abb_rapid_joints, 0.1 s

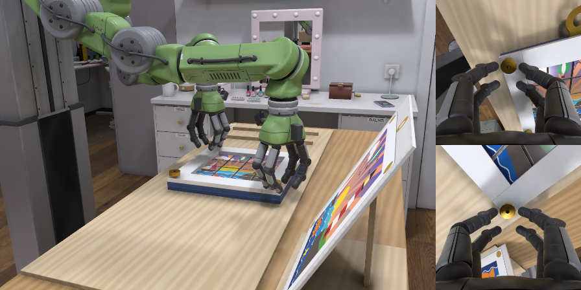R joints -4 46 6 40 143 113 95, 662 -155 61, 0 0 -100, 61 80 0, 32, tips 18 -24 146, 18 24 146, -18 21 146, -18 -21 146. L joints -20 -27 55 80 126 139 -50, 400 80 60, 0 0 -100, 96 -29 0, 32, tips 18 24 147, 18 -24 147, -18 -23 146, -18 22 146. Torso joints 803. Base. Camera 851 -983 400, -35 89 -29, 93 36 -3
T_ROB_R: MoveAbsJ [-4.3,45.7,6.4,40.3,142.8,113.0,94.5], vmax, fine, tool0;
T_ROB_R: g_MoveTo 32.3;
T_ROB_R: Set_thumb [18.1,-24.4,146.4];
T_ROB_R: Set_index [18.4,23.9,146.1];
T_ROB_R: Set_middle [-18.4,21.1,145.6];
T_ROB_R: Set_ring [-18.4,-20.8,145.5];
T_ROB_L: MoveAbsJ [-20.3,-26.6,55.4,79.8,126.5,139.4,-49.9], vmax, fine, tool0;
T_ROB_L: g_MoveTo 32.1;
T_ROB_L: Set_thumb [18.2,24.1,146.8];
T_ROB_L: Set_index [18.4,-24.0,146.9];
T_ROB_L: Set_middle [-18.4,-22.6,146.4];
T_ROB_L: Set_ring [-18.4,22.4,146.4];
Set_torso [802.7];
Set_base [0.0,0.0,0.0];

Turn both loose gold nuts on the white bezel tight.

T_ROB_R: MoveAbsJ [-5.1,46.7,7.3,37.1,143.8,111.1,67.8], vmax, fine, tool0;
T_ROB_R: g_MoveTo 31.8;
T_ROB_R: Set_thumb [18.1,-23.9,146.2];
T_ROB_R: Set_index [18.4,23.9,145.9];
T_ROB_R: Set_middle [-18.4,22.6,145.9];
T_ROB_R: Set_ring [-18.4,-23.8,146.0];
T_ROB_L: MoveAbsJ [-19.8,-22.1,50.1,82.1,124.3,142.3,-24.1], vmax, fine, tool0;
T_ROB_L: g_MoveTo 31.9;
T_ROB_L: Set_thumb [18.1,23.9,146.8];
T_ROB_L: Set_index [18.4,-23.4,146.9];
T_ROB_L: Set_middle [-18.4,-23.6,146.4];
T_ROB_L: Set_ring [-18.4,24.0,146.3];
Set_base [0.0,0.1,0.0];
